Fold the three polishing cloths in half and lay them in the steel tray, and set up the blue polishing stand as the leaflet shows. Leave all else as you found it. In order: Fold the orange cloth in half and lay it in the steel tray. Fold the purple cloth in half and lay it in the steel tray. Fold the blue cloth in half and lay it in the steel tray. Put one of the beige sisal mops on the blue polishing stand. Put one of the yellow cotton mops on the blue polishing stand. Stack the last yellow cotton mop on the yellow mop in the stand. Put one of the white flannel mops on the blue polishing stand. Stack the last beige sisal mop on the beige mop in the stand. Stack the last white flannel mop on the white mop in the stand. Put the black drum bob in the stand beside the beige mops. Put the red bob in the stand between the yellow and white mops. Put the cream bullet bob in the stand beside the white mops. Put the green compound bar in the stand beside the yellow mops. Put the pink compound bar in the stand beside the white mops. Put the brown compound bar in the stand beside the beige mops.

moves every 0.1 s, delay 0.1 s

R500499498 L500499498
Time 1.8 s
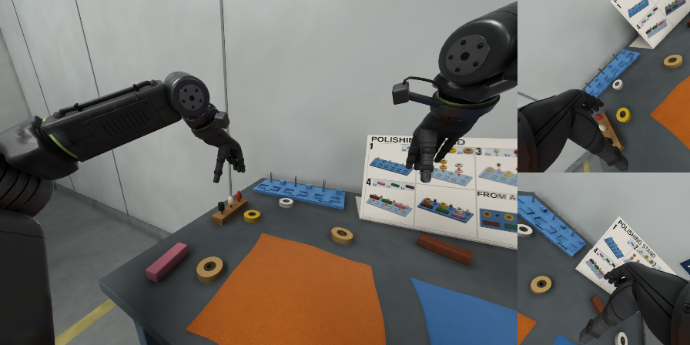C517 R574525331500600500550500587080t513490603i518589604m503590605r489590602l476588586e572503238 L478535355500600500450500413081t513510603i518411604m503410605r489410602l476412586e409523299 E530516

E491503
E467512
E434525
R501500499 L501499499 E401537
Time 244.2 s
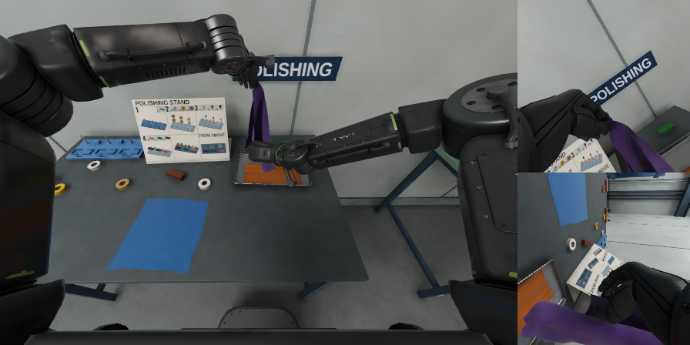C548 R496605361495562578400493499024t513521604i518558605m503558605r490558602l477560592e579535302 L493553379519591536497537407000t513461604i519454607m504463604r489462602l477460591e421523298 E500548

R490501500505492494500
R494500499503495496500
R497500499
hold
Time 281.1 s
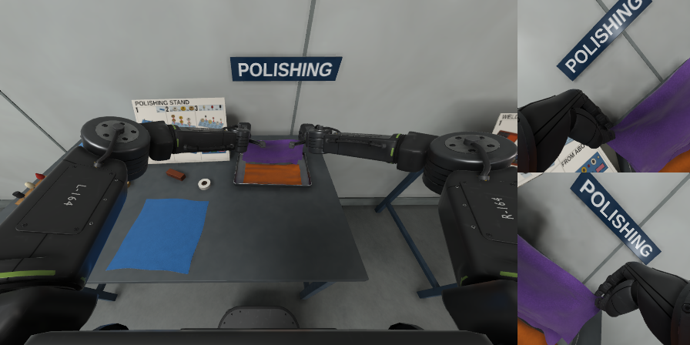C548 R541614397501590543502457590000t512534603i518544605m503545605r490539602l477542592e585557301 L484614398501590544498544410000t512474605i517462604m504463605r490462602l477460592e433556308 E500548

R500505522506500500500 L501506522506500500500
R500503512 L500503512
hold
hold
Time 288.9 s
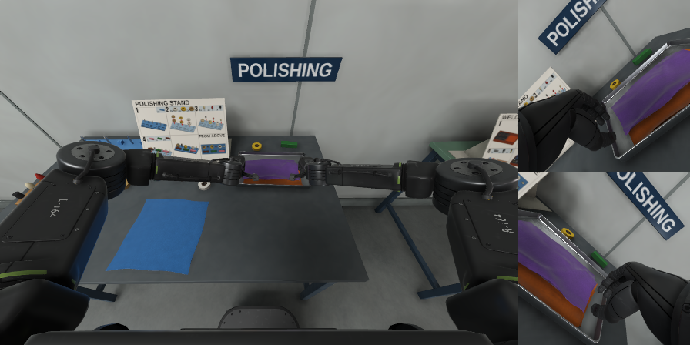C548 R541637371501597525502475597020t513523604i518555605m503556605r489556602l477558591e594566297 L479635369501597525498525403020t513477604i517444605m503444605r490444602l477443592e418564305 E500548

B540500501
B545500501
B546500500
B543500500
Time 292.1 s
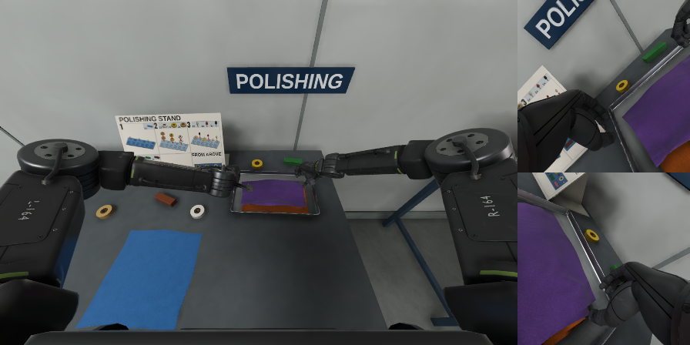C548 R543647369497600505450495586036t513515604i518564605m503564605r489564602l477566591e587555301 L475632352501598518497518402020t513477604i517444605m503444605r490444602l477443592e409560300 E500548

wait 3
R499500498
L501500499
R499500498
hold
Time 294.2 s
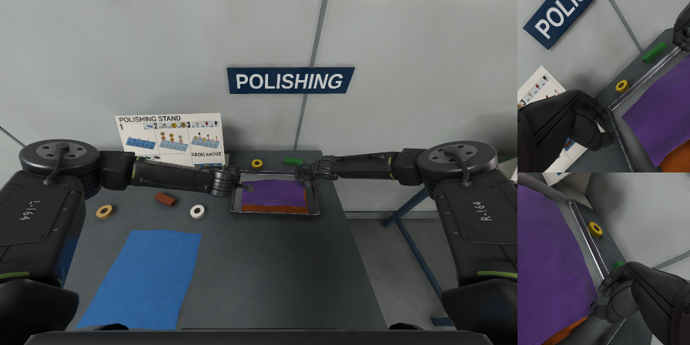C548 R543651370505600505450498587020t513524604i518556605m503556605r489558602l477560591e587561300 L476632352501598517497517402020t513477604i517444605m503444605r490444602l477443592e409560300 E500548

R500507498
R499510498e497512500
R499511499e498515499
R500508498e499512499
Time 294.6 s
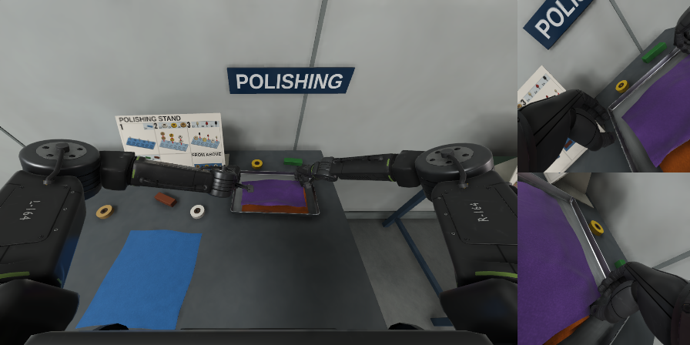C548 R543653370505600505450498587024t513521605i518557606m503558606r489558602l477560591e587563300 L476632352501598517497517402020t513477604i517444605m503444605r490444602l477443592e409560300 E500548

hold
hold
Ri500501500 L500499499
Rt499499500
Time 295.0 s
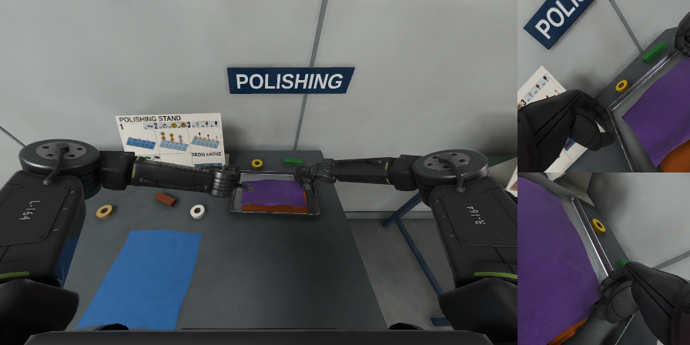C548 R543655370505600505450498587023t513522605i518557606m503558606r489558602l477560591e587565300 L476632352501598517497517402020t513477604i517444605m503444605r490444602l477443592e409560300 E500548

Rt500503500i500496500m500496500r500497500l500497500
Ri500498499m500498499r500493500l500493500
Rt500507499i500495499m500497499r500493500l500493500
Rt501512497i500494499m500496499r500494500l500494500
Rt501511497i500494499
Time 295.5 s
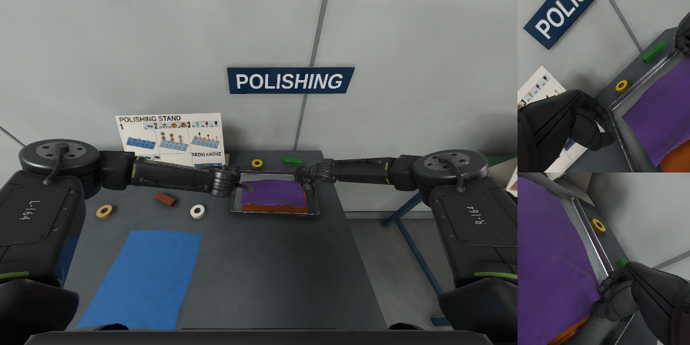C548 R543655370505600505450498587015t513526604i518554605m503555605r489551602l477553591e587565300 L476632352501598517497517402020t513477604i517444605m503444605r490444602l477443592e409560300 E500548

Rt501508497m500497499l500498500
Ri500497499m500498499r500498500l500498500
Rt500502500l500498500
hold
hold
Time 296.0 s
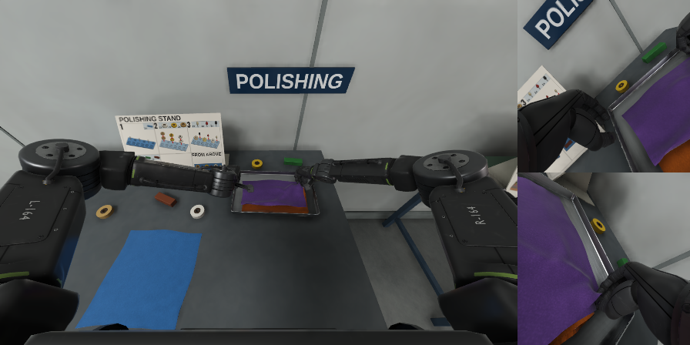C548 R543655370504600505450498587001t514536601i518548604m503551604r489548602l477550591e587565300 L476632352501598517497517402020t513477604i517444605m503444605r490444602l477443592e409560300 E500548

Rt500500501i500499500m500499500r500499500l500499500
Rt500498501i500500501
Rt500497501m500500501r500498500l500499500
Rt500497501m500500501l500498500
Rt499497501r500498500
Ri500501501
Rt500498501l500499500
Rm500499500r500499500
Rl500499500
R501501498r500499500
R503501498i500501500l500499500
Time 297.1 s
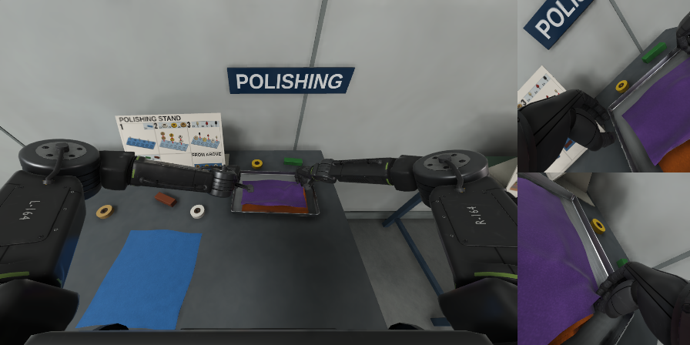C548 R543655370504600505450498587005t513531604i517548605m503549605r489544602l477546591e587565300 L476632352501598517497517402020t513477604i517444605m503444605r490444602l477443592e409560300 E500548

R504501498r500499500e503505497
R505501497
R505501497
R506500497t499499500
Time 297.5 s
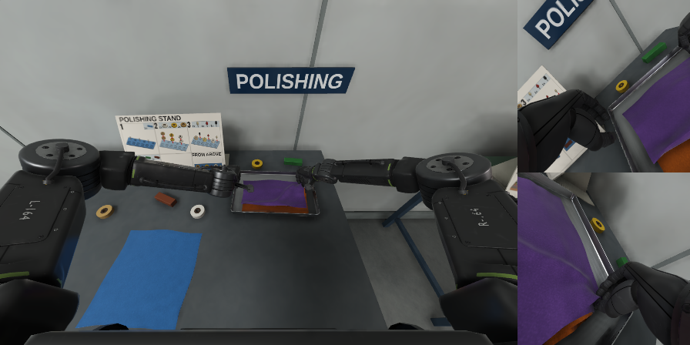C548 R545655370504600505450498587005t513531604i517548605m503549605r489543602l477545591e589566299 L476632352501598517497517402020t513477604i517444605m503444605r490444602l477443592e409560300 E500548

hold
hold
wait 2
R501498498r500501500l500501500
R503495498t500497500i500504500m500503500r500506500l499505501
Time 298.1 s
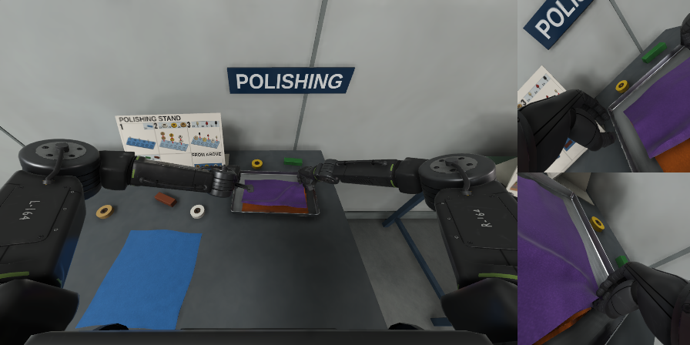C548 R546655370504600505450498587006t513530604i517548605m503549605r489543602l477545591e590566298 L476632352501598517497517402020t513477604i517444605m503444605r490444602l477443592e409560300 E500548

R504490497501501501500t500493500i500507500m500506500r500509500l499508501
R503485495501502501500t500492500i500507500m500507500r500512500l500510500
R500483493501503502500r500508500
R498483492501504503500r500505500l500506499
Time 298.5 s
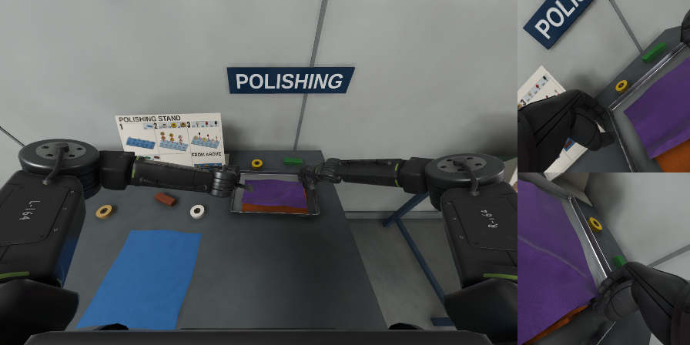C548 R547652369504600506451497587017t513525604i517554605m503554605r489552602l476553592e592565297 L476632352501598517497517402020t513477604i517444605m503444605r490444602l477443592e409560300 E500548

R498484492501505504500
R498484492501505504500l500502500
R498485493501505504500
R498486493501504504500
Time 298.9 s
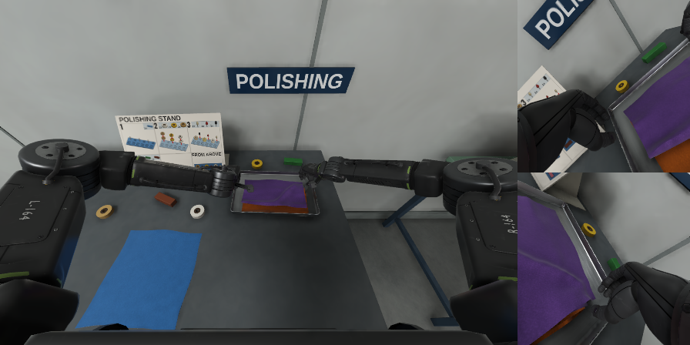C548 R546647367500600507456494589022t513522604i518556605m503556605r489557602l477559591e597564294 L476632352501598517497517402020t513477604i517444605m503444605r490444602l477443592e409560300 E500548

R498489494501504503500
R498491495
R499495497500502501500
R499497498
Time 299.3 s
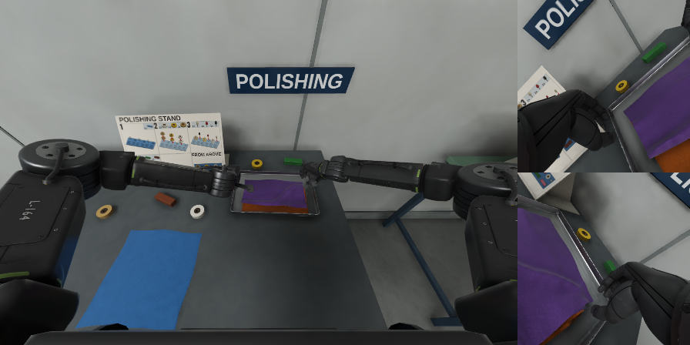C548 R546643365497600508460492591022t513522604i518556605m503556605r489557602l477559592e600564291 L476632352501598517497517402020t513477604i517444605m503444605r490444602l477443592e409560300 E500548

hold
hold
hold
B498505500
B495513500
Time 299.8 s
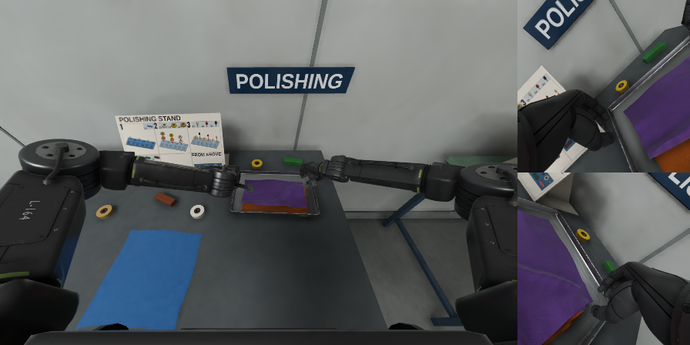C548 R546642365497600508461492592022t513522604i518556605m503556605r489557602l477559592e600564291 L476632352501598517497517402020t513477604i517444605m503444605r490444602l477443592e409560300 E500548

B492523499
B489532499
B485541499
B482549499
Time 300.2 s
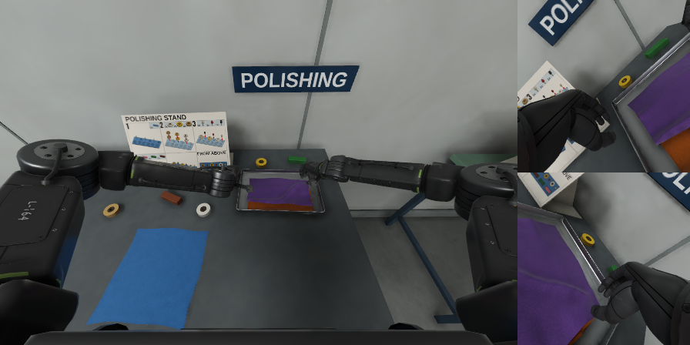C548 R545642365496600508461491592022t513522604i518556605m503556605r489557602l477559592e599564290 L475632352500598517497517402020t513477604i517444605m503444605r490444602l477443592e407560299 E500548

B480555499
B479559499
B478562499
B477565499
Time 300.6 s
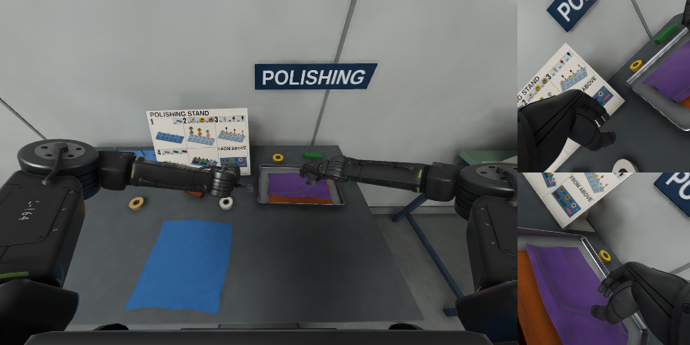C548 R545642365497600508461491592022t513522604i518556605m503556605r489557602l477559592e600564291 L475632352500598517497517402020t513477604i517444605m503444605r490444602l477443592e408560300 E500548

B476566499
B477564499
B478562499
B479558499
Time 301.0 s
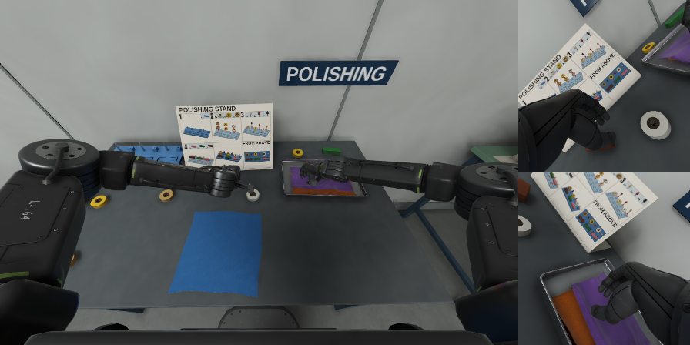C548 R546642365497600508461492592022t513522604i518556605m503556605r489557602l477559592e601564291 L476632352501598517497517402020t513477604i517444605m503444605r490444602l477443592e409560300 E500548

B481553498
B483546499
B486539499
B489530500
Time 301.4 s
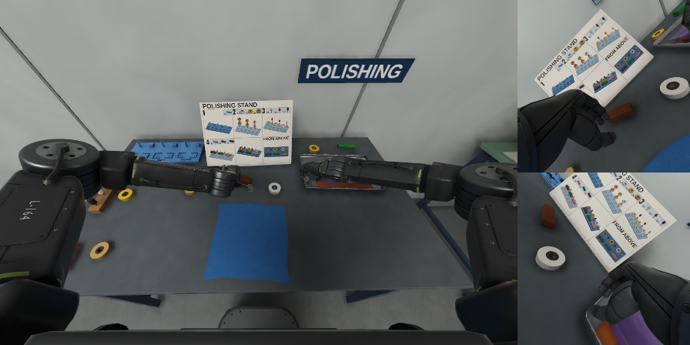C548 R546642365497600508461492592022t513522604i518556605m503556605r489557602l477559592e601564291 L476632352501598517497517402020t513477604i517444605m503444605r490444602l477443592e410560300 E500548

B493521499
B496511500
hold
hold
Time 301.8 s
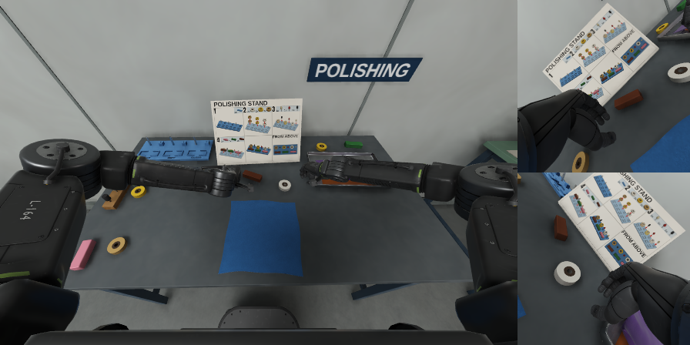C548 R546642365497600508461492592022t513522604i518556605m503556605r489557602l477559592e602564291 L476632352501598517497517402020t513477604i517444605m503444605r490444602l477443592e411560300 E500548

hold
hold
hold
R497497491500502500500t500497500i500504500m500504500r500504500l500504500 L497503490499500500500t500503500i500497500m500497500r500497500l500497500
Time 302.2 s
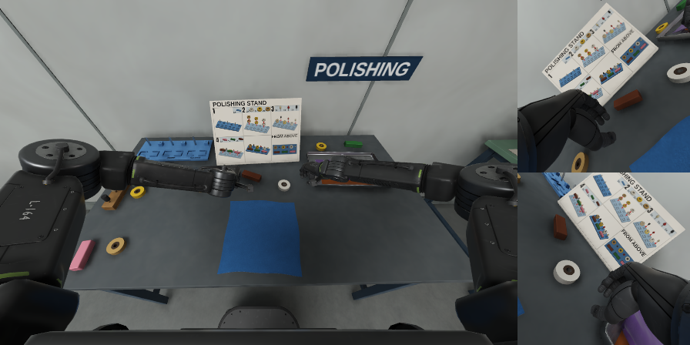C548 R546642365496600508461491592022t513522604i518556605m503556605r489557602l477559592e600564291 L475632352500598517497517402020t513477604i517444605m503444605r490444602l477443592e408560300 E500548

R496495482499504500500t500491500i500510500m500509500r500509500l500508500 L498508480497500501500t500509500i500492500m500492500r500491500l500491500
R494492470498506499500t500490500i500511500m500510500r500510500l500508500 L497514467496499502500t500511500i500489500m500489500r500490500l500488500
R492489462498508499500l500506500 L496518458495499502500t500509500r500491500e496508497
R488490456498509499500l500504500 L495520452494499502500
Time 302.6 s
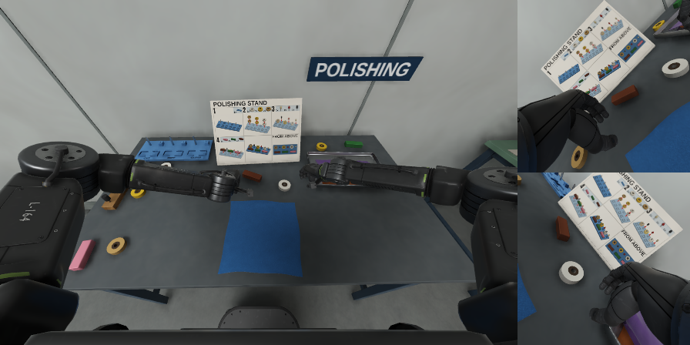C548 R545641360497600507465493593037t512515604i518565605m503564605r489564602l477566592e603565288 L475635347500599515497515401034t512484604i517437605m503437606r490436602l477434592e408562299 E500548

R485493452498510499500 L495521452493499503500r500498500
R481501451498512498500e502511495 L495519457493499503500
R477507451498514498500e494513503 L496517464494499503500
R474512453499515497500 L497513472495500502500
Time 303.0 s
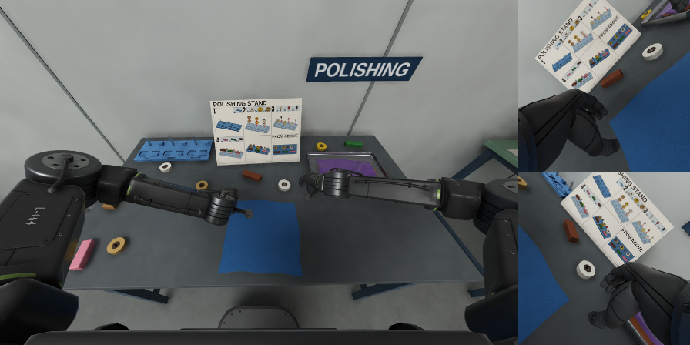C548 R541639345500600505476495597043t512511604i518568605m503567605r489567602l477569592e607567284 L474642331497600508498508400043t512489604i518433605m503433606r490432602l477430592e407566298 E500548

R473514453499515497500 L498512477
R474515454499514497500 L498512480498500500500
R476517455499513497500 L499515480e502510499
R482521460499509498500e479521511 L499516481
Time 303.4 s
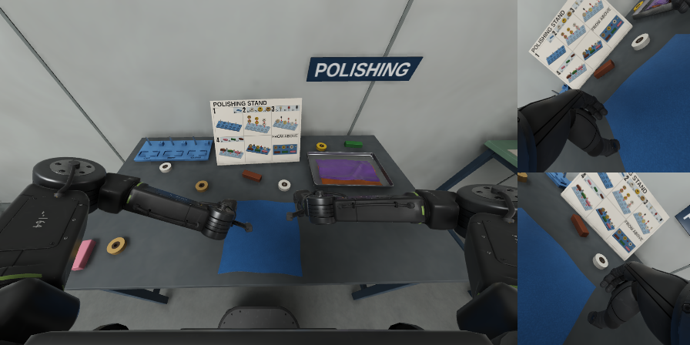C548 R532643329503600504494496600043t512511604i518568605m503567605r489567602l477569592e602574287 L473646322495600503498503400044t512489604i518433605m503433606r490432602l477430592e406569297 E500548

R488524466499505499500e480508514 L500516483
R494523474e484501513 L499515486
R497519481e488499510 L499512489
R499514488 L499510493
